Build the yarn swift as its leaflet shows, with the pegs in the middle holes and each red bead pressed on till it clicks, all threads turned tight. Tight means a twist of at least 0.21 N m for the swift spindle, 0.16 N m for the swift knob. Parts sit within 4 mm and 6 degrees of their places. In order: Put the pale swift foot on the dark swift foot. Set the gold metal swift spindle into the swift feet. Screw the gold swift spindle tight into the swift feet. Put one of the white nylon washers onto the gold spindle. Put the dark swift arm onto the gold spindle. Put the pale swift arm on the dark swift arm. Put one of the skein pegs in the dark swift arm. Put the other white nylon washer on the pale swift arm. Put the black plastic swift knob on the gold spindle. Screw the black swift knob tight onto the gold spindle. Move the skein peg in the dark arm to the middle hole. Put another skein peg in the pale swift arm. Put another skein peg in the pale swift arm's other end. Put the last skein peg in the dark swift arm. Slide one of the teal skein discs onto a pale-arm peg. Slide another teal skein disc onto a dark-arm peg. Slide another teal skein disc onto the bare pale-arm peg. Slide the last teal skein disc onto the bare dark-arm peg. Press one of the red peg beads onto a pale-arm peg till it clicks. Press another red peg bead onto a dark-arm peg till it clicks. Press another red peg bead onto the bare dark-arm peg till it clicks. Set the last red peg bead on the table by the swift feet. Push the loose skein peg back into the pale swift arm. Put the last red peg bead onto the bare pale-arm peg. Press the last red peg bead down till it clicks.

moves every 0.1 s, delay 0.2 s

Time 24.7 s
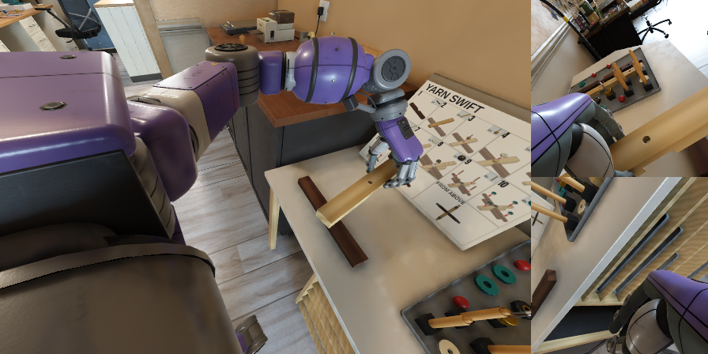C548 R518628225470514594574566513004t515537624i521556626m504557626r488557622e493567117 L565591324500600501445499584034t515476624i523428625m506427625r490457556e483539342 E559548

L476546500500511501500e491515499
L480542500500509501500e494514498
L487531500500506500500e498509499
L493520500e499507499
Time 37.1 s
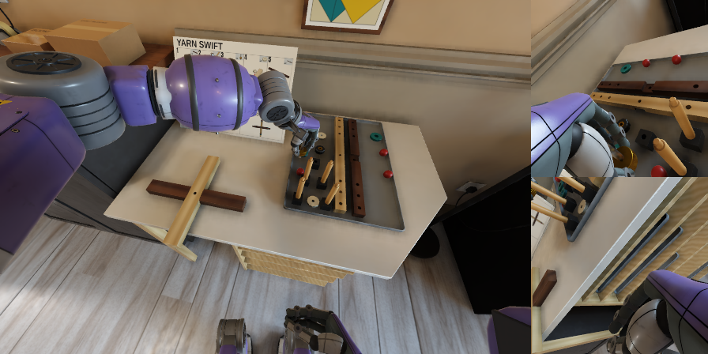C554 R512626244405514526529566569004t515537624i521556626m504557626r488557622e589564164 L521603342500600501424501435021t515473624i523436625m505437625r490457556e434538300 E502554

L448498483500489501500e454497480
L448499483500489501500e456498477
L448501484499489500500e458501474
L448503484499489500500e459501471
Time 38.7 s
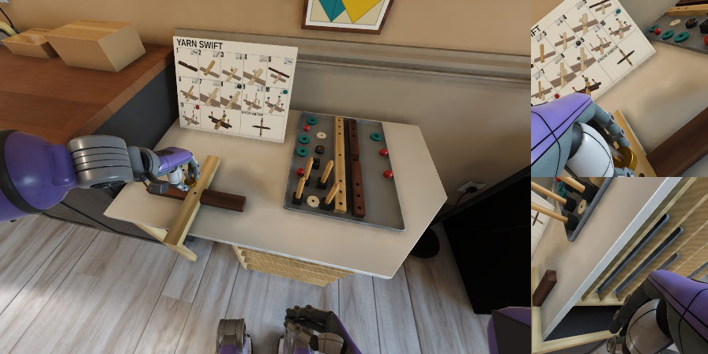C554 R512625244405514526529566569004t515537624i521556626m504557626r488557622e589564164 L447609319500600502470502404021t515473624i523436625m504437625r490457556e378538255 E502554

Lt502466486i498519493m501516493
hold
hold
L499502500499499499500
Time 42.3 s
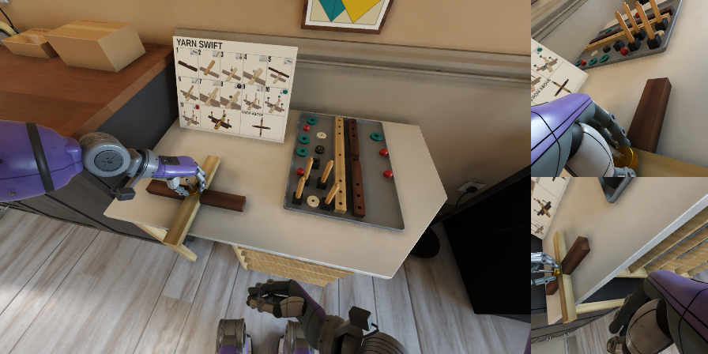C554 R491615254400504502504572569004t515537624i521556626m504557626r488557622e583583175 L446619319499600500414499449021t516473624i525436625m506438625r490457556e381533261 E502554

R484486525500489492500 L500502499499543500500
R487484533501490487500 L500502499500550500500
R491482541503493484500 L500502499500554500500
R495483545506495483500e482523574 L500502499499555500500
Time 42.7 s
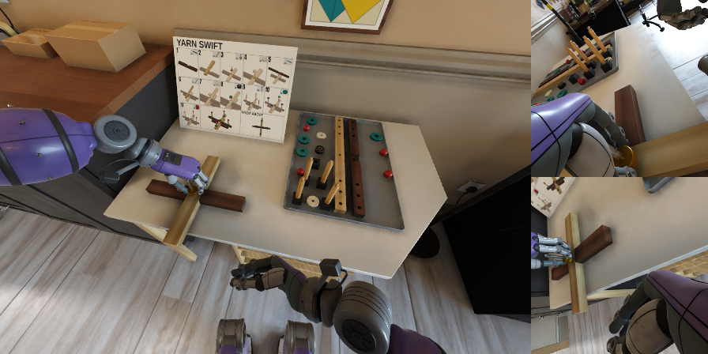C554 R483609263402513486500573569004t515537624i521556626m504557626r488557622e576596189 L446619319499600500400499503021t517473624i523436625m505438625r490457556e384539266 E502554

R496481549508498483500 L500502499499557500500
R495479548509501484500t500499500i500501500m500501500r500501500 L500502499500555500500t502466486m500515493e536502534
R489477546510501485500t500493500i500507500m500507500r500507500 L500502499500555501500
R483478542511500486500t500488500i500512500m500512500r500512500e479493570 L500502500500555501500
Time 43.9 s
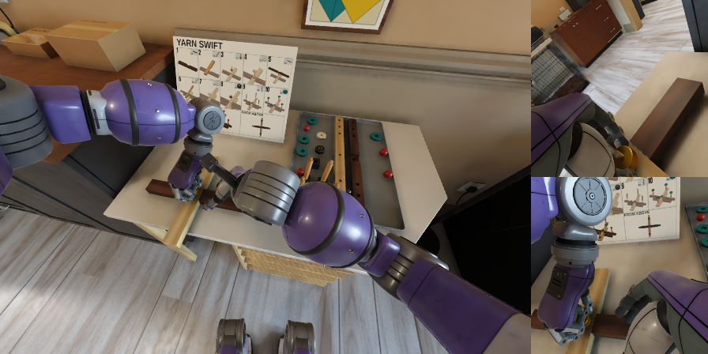C554 R469600303432573496526529592056t515512624i521582626m504583626r488583622e559596263 L446619318500600500560500580025t517475624i523433625m505436625r490457556e415540293 E502554

R512523512510495486500e516456536 Lt499505500i500493500m501492500r500502504
R517522514509496486500e512454533 Lt498504500m501491500r500501505
R517517513508497488500e507460525 Lt498502500i501498500m501495500r500500507
R514513510506497491500e504470517 Lt499500500r500501506
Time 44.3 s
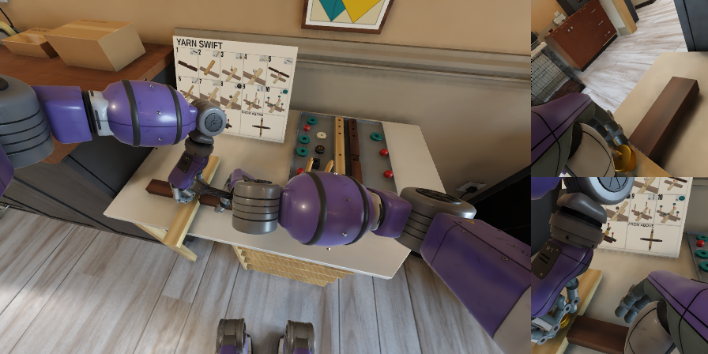C554 R472610307449586504523510597056t515512624i521582626m504583626r488583622e566579279 L446619318500600500561500579035t517479624i523428625m506430625r490459558e415540293 E502554

R508507505503498495500e501483509 Lm500501500r500501505
hold
R500500500500500499500
hold
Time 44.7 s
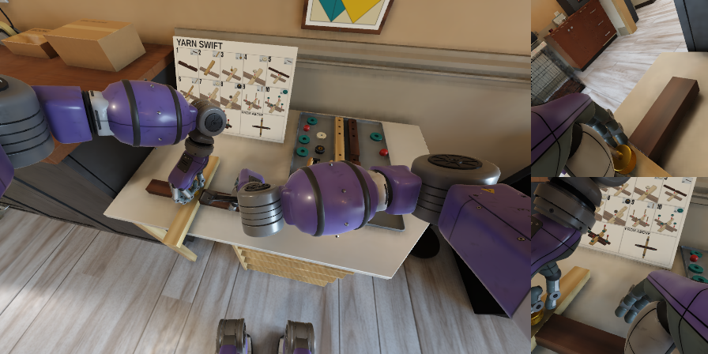C554 R478615311458590509521500598056t515512624i521582626m504583626r488583622e568567287 L446619318500600500561500579037t516480624i524428625m506427625r490460565e415540293 E502554

hold
R500502499e499498501 L499500500500485500500
R500506499e499495503 L499499500500463500500
R499511499e497490506 L499499499500449500500
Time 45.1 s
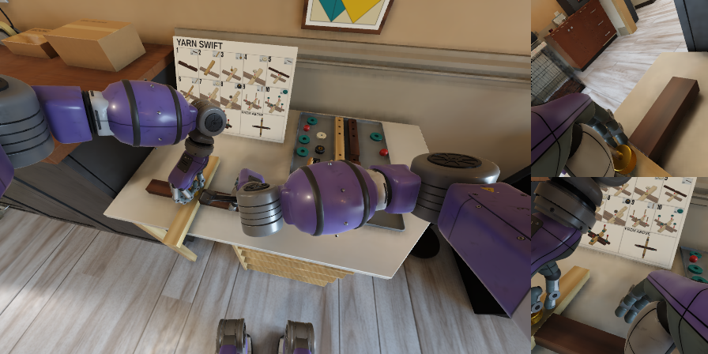C554 R478615311459591509521500598056t515512624i521582626m504583626r488583622e568566287 L446619318500600500560500580037t516480624i524428625m506427625r490460566e415540293 E502554

R499515499e494486509 L499499499500445500500
R500515499e493485509 L500500500500445499500e476504485
R501514500t500502500i500499500m500498500r500499500e493487508 L500500500500445499500
R500510500t500508500i500494500m500493500r500493500e494490506 L500500500500446499500
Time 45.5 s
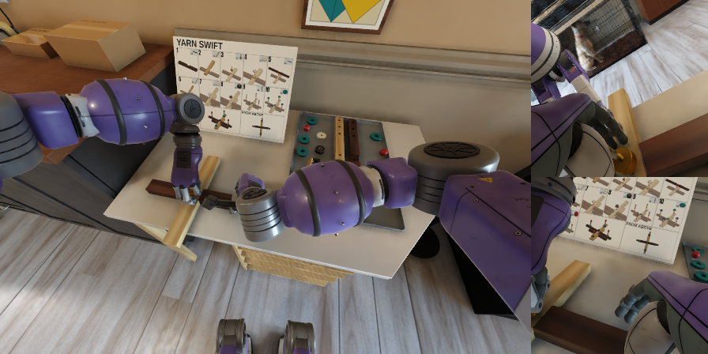C554 R478620311459591509521500598056t515512624i521582626m504583626r488583622e566563289 L446619318499600500494500600037t516480624i524428625m506427625r490460566e410542290 E502554

R501507500t500513500i500488500m500488500r500488500e496493504 L500500500500445499500
Ri500488500m500488500r500488500e498496502 L500500500500445499500
Rt500506499i500496499m500498499r500494500 L500499500500444500500
Rt501517496i500491498m500496498r500497500 L500500499501445500500e468493464
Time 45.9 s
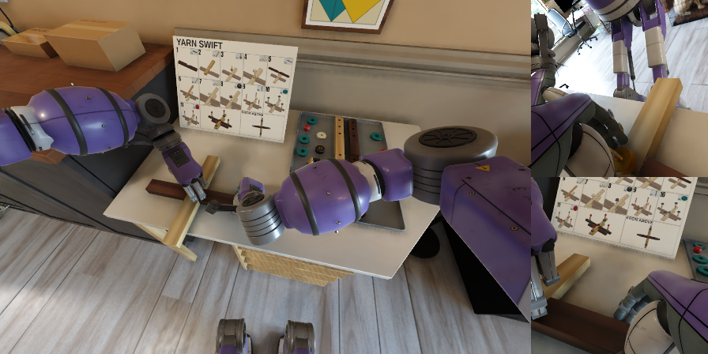C554 R478623311458591509521500598039t515520624i521574626m504574626r488574622e564559292 L446619318499600500426500567037t516480624i524428625m506427625r490460566e398543281 E502554

Rt503530490i500485495m500493496 L500500499501445499500
R500500500t503534488i499481495m500490497 L500500499501450499500
Rt503531489 L500500500501458499500e485488478
Rt503531489i499479495m500488497r500496500 L500499500501463500500
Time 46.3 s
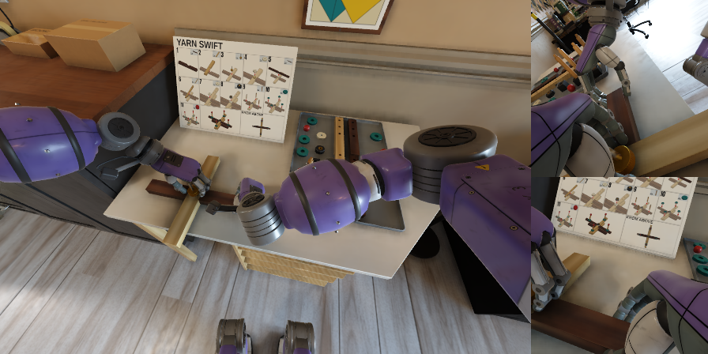C554 R478624311459591509521500598035t515524624i521573625m504573625r488570622e564558292 L446619318499600499400499495037t516480624i524428625m506427625r490460566e385541267 E502554

Rt503529490i500480495 L500499500501465500500
Rt503527491i500482495m501489497 L501500498500468499500e493502486
Rt502524493i500485497m501490498r500498499 L502500499500469499500t499499500i500502500m500502500
Rt502522494i499486497m500491498r500495498 L501500499500468500500t499493500i500507500m500507500e495517486
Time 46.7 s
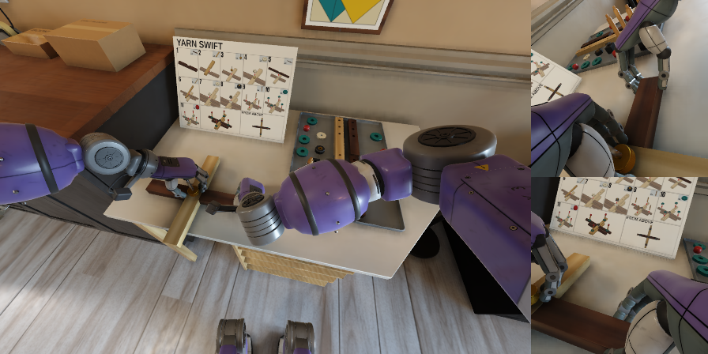C554 R478624311459591509521500598034t515524624i521573625m504573625r487569622e563558292 L446619318499600500419499442037t516480624i524428625m506427625r490460566e380537258 E502554

Rt502520495i499487497m500492498 L501499501501465500500t500489500i500511500m500512500e497522487
Rt501518495r500496499 L499500501501466500500t500489500i500512500m500512500e500523491
Ri500489497m500493498r501498499 L499500501501477500500t500491500i500505500m500499499
Rt501518496i500490498m500494498 Lt501488496i498504498m500506496r500500499
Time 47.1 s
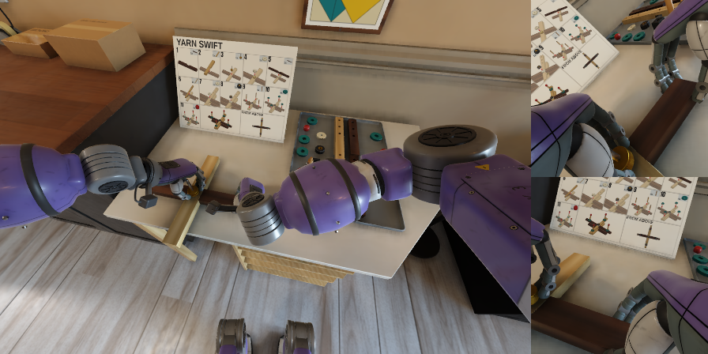C554 R478624311459591509521500598035t515523624i521572625m504573625r487568621e563558292 L446619318500600500454500411024t515473625i525436626m506433627r490460566e379545254 E502554

Rt501519495 L499501501500498500500t503475490i497510495m499513493r500500497
Rt501521494i499488497m500493498 L499501501500502500500t505465484i497517493m499519492
Rt501522494i499487497 L499501500500514500500t504467486r500500497
Rt502523494 L499501500500528500500t504466486i497517494m500518493r500500497
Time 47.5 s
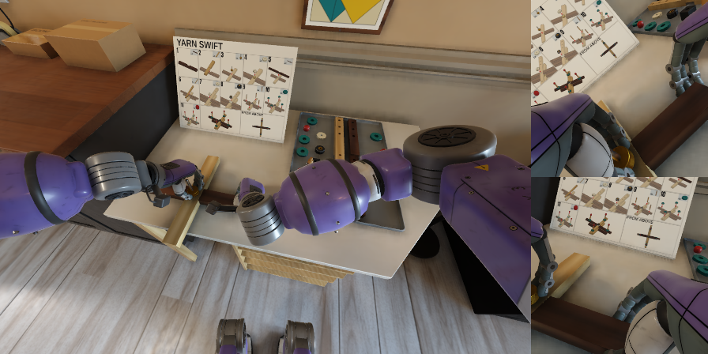C554 R478624311459591509521500598035t515523624i521572625m504573625r488568621e563558292 L446619318500600500461500408022t515472624i524436625m506434625r490460564e379546254 E502554

Rt502524493i500486497m500492498 L500501500500534500500
L500501500500534500500r500500497
L499501500500534500500
Rt501523494 L499502501500537500500t503466485r500499497
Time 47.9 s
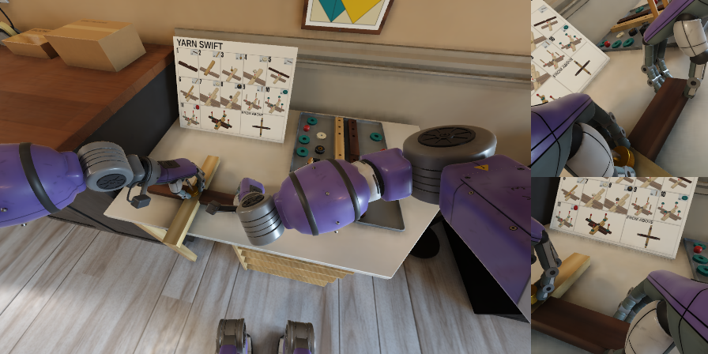C554 R478624311459591509521500598035t515523624i521572625m504573625r488568621e563558292 L446619318500600500431500428021t516471624i524436625m506434625r490460560e378543254 E502554

L500501501500539500500
L500501500499541500500
Rt501521494i499487497m501493498 L501501500499546499500t501466485r500499499
L501501500499551499500
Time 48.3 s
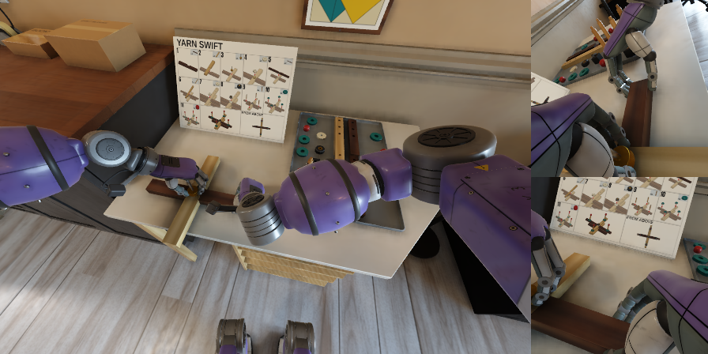C554 R478624311459591509521500598035t515523624i521572625m504573625r488568621e563558292 L445619318499600500402499479021t517471624i524436625m506434625r490459557e382544260 E502554

Ri499488497 L501501500500554500500e528507538
Rm500493498 L501501500500554500500r499499499
L502501500500554500500
L502501500499552500500
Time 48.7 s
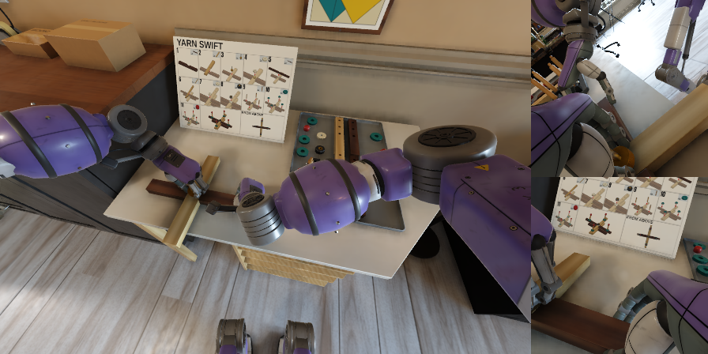C554 R478624311459591509521500598035t515523624i521572625m504573625r488568621e564558292 L445619318500600501409499541021t516471624i524436625m506434625r490458557e389547270 E502554

L502501500499553501500e534500529
L502501500500553501500e533493528
L502501499500554500500
L501501499499553500500t500477492i498511496m499511496e525494518
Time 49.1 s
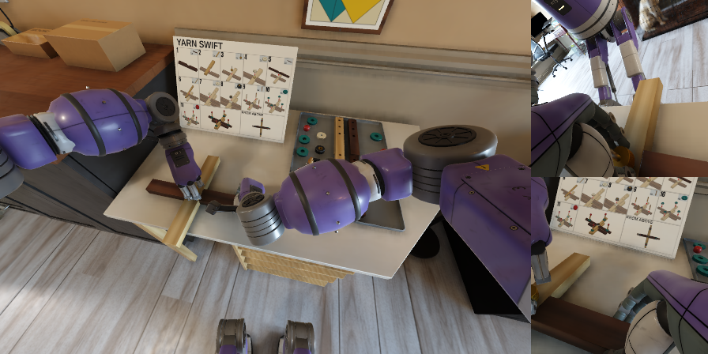C554 R478624311459591509521500598035t515523624i520572625m504573625r488568621e564558292 L445619318500600500461500592021t516472624i524437625m506435625r489457556e402549283 E502554

L501501499499552501500t500494498i500503499m500503499
L501501499500547501500t500501500i500499500m500499500
L501501499500529500500t500501500i500498500m501498500
Lt499501500i500498500m500497500
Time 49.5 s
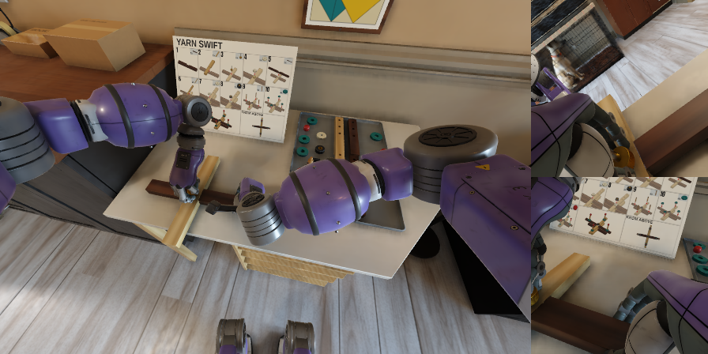C554 R478623311459591509521500598035t515523624i520572625m504573625r488568621e563558292 L445619318500600501540500592024t517474624i524436625m506434625r489457556e412545291 E502554

Lt499501500i500497500m500497500
Lt499506500i500493500m500494500r500501502
L500500500499499500500t498506500m500496500r501502506
L500499500500484500500t498504500m500497500r501503507e498499499
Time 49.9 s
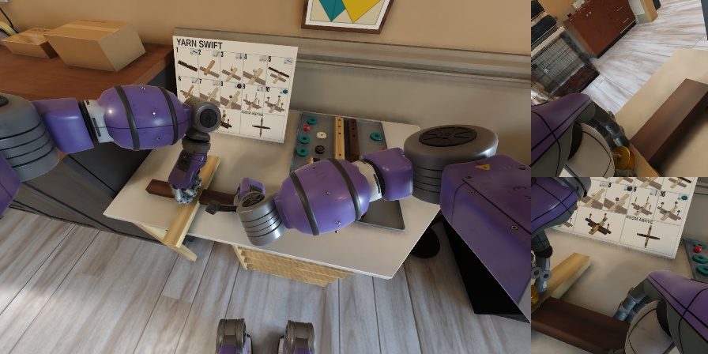C554 R478623311459591509521500598035t515523624i520572625m504573625r488568621e564558292 L446620318500600500548500588029t517476624i524433625m506431625r489457556e413545291 E502554

L501499500500464500500t499501500r501502506
L500499500500451500500t500499500r500501505
L499500499500448500500r500500503e479505486
L500500499500448500500
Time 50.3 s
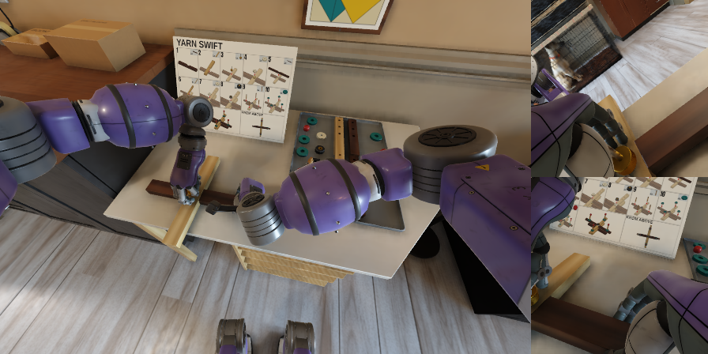C554 R478624311459591509521500598035t515523624i520572625m504573625r488568621e563558292 L446619318500600500517500599038t515480624i524427625m506427625r490460563e412546291 E502554

L500500499500448499500
L500500500500447499500e467499473
L499500500500447500500
L500499500500447500500
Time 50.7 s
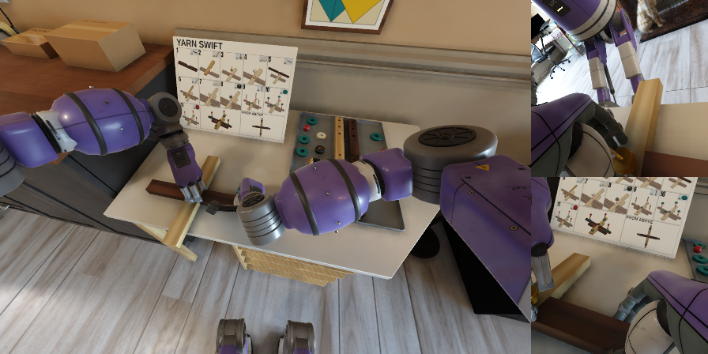C554 R478624311459591509521500598035t515523624i520572625m504573625r488568621e563558292 L446620317500600500446500584037t515479624i524427625m506427625r490460566e402548284 E502554

L500500500501447499500e467494464
L500500500501447499500
L500500500501448499500
L500499499501454499500
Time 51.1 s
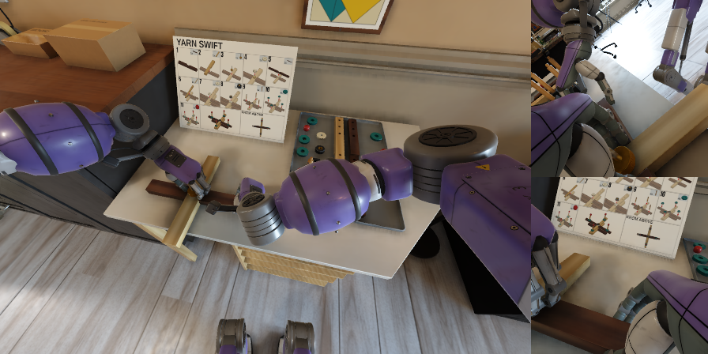C554 R478623311459591509521500598035t515523624i520572625m504573625r488569621e564558292 L446619318499600500403499524037t515479624i524427625m506427625r490460566e389546271 E502554

L500500499501459500500
L500500499501462500500e489489482
L501500499500464499500
L502499499500465499500t500499500m500501500e494503486
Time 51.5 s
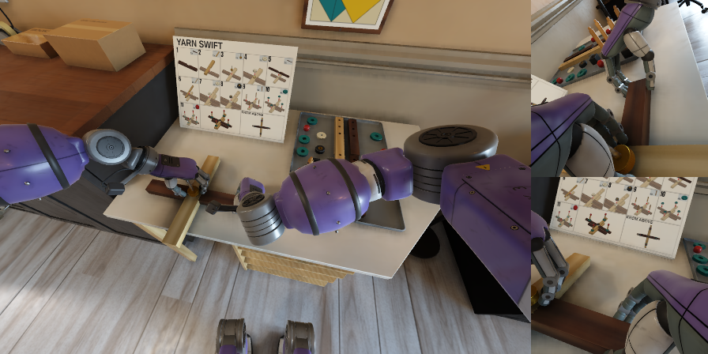C554 R478624311459591509521500598035t515523624i520572625m504573625r488569621e564558292 L445620318499600500411499455037t515479624i524427625m506427625r490460566e380542257 E502554

L502500499500464499500t500493500i500506500m500506500e496514486
L500500500501463500500t500488500i500511500m500511500e498520487
L499500501501465500500t500488500i500511500m500512500e501522491
Rt502522494i500488497r500499500 L499499502501478500500t500500499i499500500m500500499
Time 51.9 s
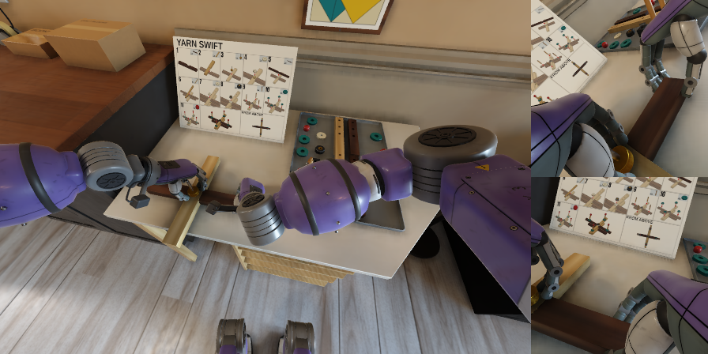C554 R478624311459591509521500598035t515523624i520572625m504573625r488569621e564558292 L446619317500600499439499421031t515476624i524430625m506431625r490460566e378544253 E502554

L499500501500491500500t501487495i498502498m499506496r500500499
Lt503473489i498509496m499512493r500500497
L500500500500503500500t502475491m500511495
L500500500500518501500t502477492m500512496r500500497
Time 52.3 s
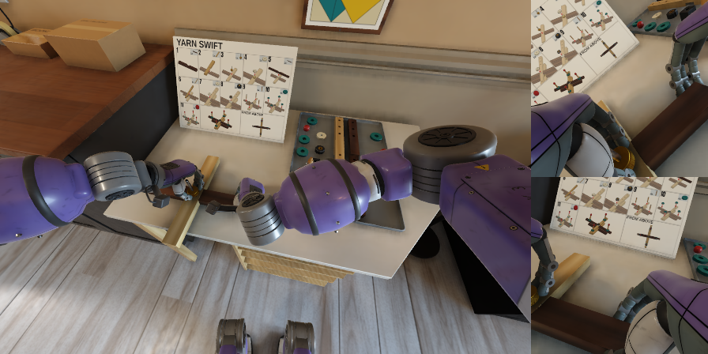C554 R478624311459591509521500598035t515523624i521572625m504573625r488569621e563558292 L446619318500600500461500408023t515472624i523434625m506433625r490460565e379549251 E502554

L500501500500532500500r500500497e499487504
L500501500500538500500i498510497e500483509
L500501500500537500500t502474490i498512496m500514495r500500497
L500501500500536500500t502469488i498514496m499516494r500499497
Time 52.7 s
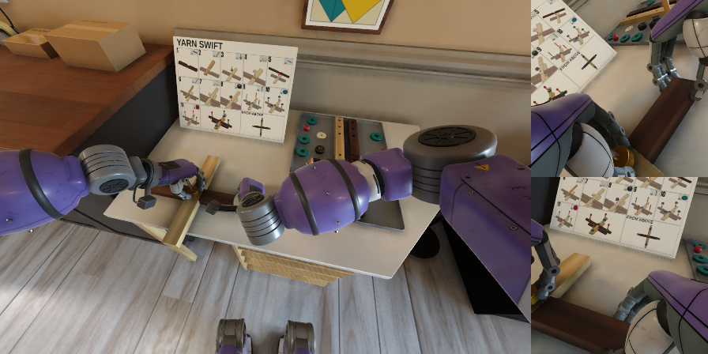C554 R478624311459591509521500598035t515523624i521572625m504573625r488569621e563558292 L446620318500600500436500423022t516471624i524435624m506433625r490460561e378547252 E502554

L500501500499538500500t502467486i498515495m499516493
L500501500500539500500r500499498
L501501500500543500500r500499498
L501501500499549500500e520509531
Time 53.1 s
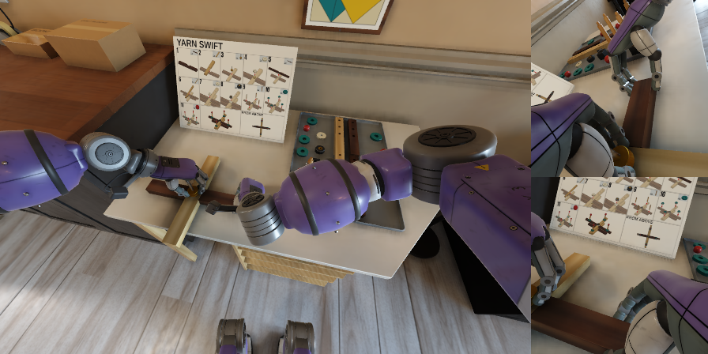C554 R478624311459591509521500598035t515523624i521572625m504573625r488569621e563558292 L446620318499600500406499465021t516471624i523435625m505434625r490459558e380545257 E502554

L501501500499553500500
L501501500499553500500t501468486r500499499
L502501500499553500500e532506535
L502501499499554501500
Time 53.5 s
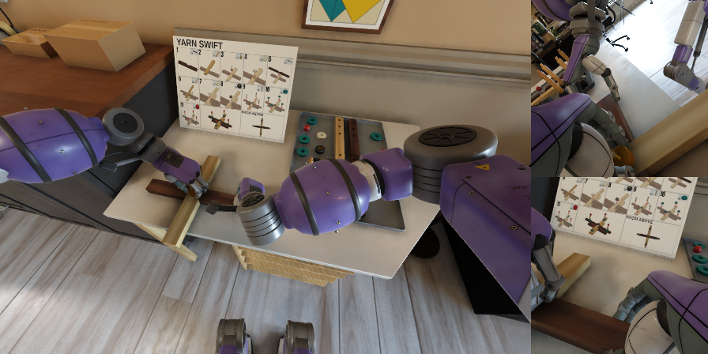C554 R478623311459591509521500598035t515523624i521572625m504573625r488568621e564558292 L445619318500600501405500532021t516471624i523435624m505434624r490458556e387548268 E502554

L502501499500554501500
L502501499500553501500e532496528
L501501499499553501500
L501501499499554501500t500471488i499513496m500514495e528494521
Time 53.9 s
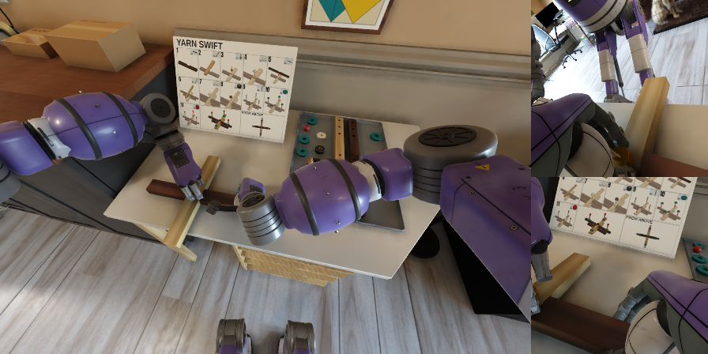C554 R478624311459591509521500598035t515523624i521572625m504573625r488569621e564558292 L445620318501600501452500588021t516471624i523435624m505434624r490457555e400550281 E502554

L501501499500554501500t500486496i499506498m501506498
L501501498500553501500t500501500i499500500m501500500
L501501498500539501500t500501500i499499500m500499500
Lt499501500i500498500m499498500
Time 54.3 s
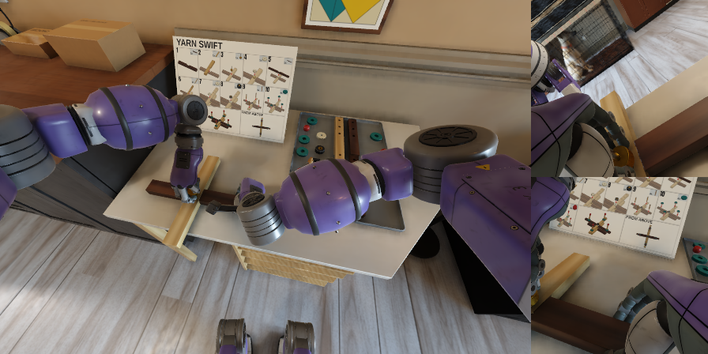C554 R478624311459591509521500598035t515523624i521572625m504573625r488569621e564558292 L446620318501600501524499597022t517472624i524435624m505434625r490457555e410548289 E502554

L500501499500505501500t498501500i500498500m499497500
Lt499502500i500496500m500496500
Lt498506499i500494500m501496500r500502505
L500500500500492501500t498506500r500503506e500498500
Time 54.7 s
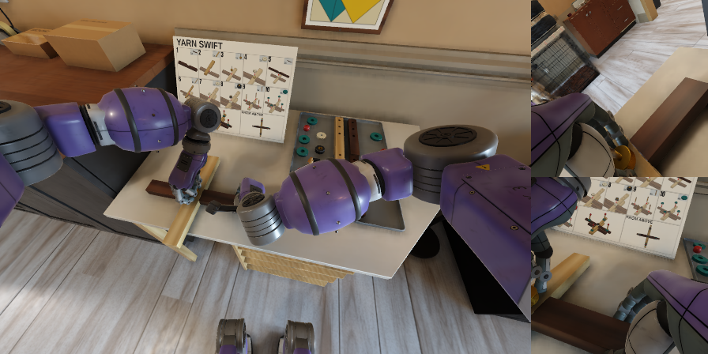C554 R478624311459591509521500598035t515523624i521572625m504573625r488569621e564558292 L446620318501600500548500588028t517475624i523433625m505431625r490457555e413547291 E502554

L500499500500473500500t498504500i501498500r500503507
L499498500500456500500t500500501i501500501m501499501r500501506
L499499499500449500500e482503489
L500499500500448500500t500499500r500499503
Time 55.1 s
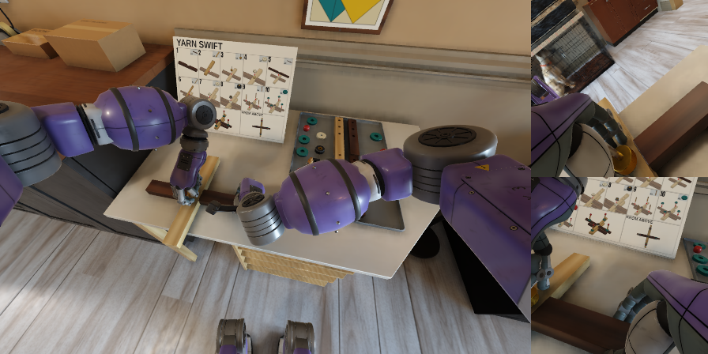C554 R478624311459591509521500598035t515523624i521572625m504573625r488569621e563558292 L446620318500600500526500597038t515481624i524427625m506428625r490461562e412547290 E502554

L500499500500448500500
L500500500500447499500
L500500500500448499500i500499500e468499472
L500500500500447500500
